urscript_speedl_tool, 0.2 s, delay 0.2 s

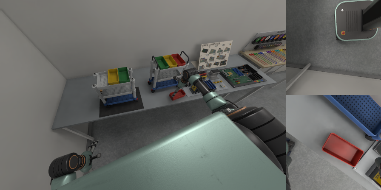R 304 667 530, -4 97 22, 56 -16 81, 126, tips 0 -85 140, 12 84 140, -12 84 141. L -271 691 11, 14 99 9, 29 5 -96, 126, tips 0 102 126, 12 -102 129, -12 -101 130. Base. Head -23 55. Camera 828, 0 82 57, 100 0 0

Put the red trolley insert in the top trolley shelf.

speedl(in_tool([-0.037, 0.083, 0.128, 0.09, -0.04, 0.98]), a=5) # right
rq_move(0) # right
set_thumb([0.000, 0.000, 0.000]) # right
set_index([0.000, 0.000, 0.000]) # right
set_middle([0.000, 0.000, 0.000]) # right
speedl(in_tool([0.000, 0.000, 0.000, 0.00, 0.00, 0.00]), a=5) # left
rq_move(0) # left
set_thumb([0.000, 0.000, 0.000]) # left
set_index([0.000, 0.000, 0.000]) # left
set_middle([0.000, 0.000, 0.000]) # left
set_base([0.000, 0.000, 0.00])
set_head([0.00, 0.00])
